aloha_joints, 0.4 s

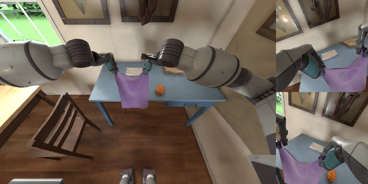R joints 74 47 -66 131 41 -81 81, 590 -48 1175, 14 26 -96, 99 0 14, 0, tips 21 46 154, 30 64 155, 6 63 155. L joints 89 63 -84 132 47 -66 82, 589 144 1176, 15 -26 -96, -99 -1 -15, 0, tips 18 -43 154, 29 -61 154, 6 -61 154. Torso joints 568. Base. Head 0 50. Camera 104 0 1544, 64 0 -77, 0 -100 0
[1.558, 1.093, -1.459, 2.305, 0.813, -1.146, 1.438, 0.00, 0.018, -0.043, 0.154, 0.029, -0.061, 0.154, 0.006, -0.061, 0.154, 1.284, 0.822, -1.151, 2.279, 0.712, -1.422, 1.406, 0.00, 0.021, 0.046, 0.154, 0.030, 0.064, 0.155, 0.006, 0.063, 0.155, 0.568, 0.000, 0.000, 0.000, -0.001, 0.873]

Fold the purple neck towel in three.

[1.470, 1.088, -1.511, 2.269, 0.656, -1.068, 1.477, 0.00, 0.023, -0.067, 0.147, 0.029, -0.050, 0.149, 0.007, -0.055, 0.151, 1.190, 0.832, -1.191, 2.244, 0.581, -1.331, 1.403, 0.00, 0.023, 0.065, 0.147, 0.029, 0.050, 0.149, 0.007, 0.056, 0.151, 0.568, 0.000, 0.000, 0.000, 0.000, 0.873]
